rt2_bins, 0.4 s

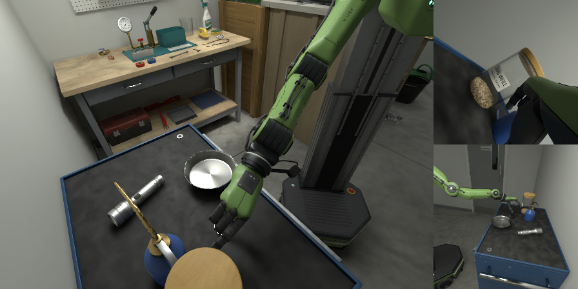R 690 -524 67, 31 -48 -82, 91 -9 40, 47, tips 15 4 124, 15 89 125, 6 44 74, -10 40 66. Camera 895 -473 491, -73 -17 -66, -18 98 -6

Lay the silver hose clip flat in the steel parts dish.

0 123 127 129 107 138 139 155 128 134 128 128 123 128 128 128 128 128 128 128
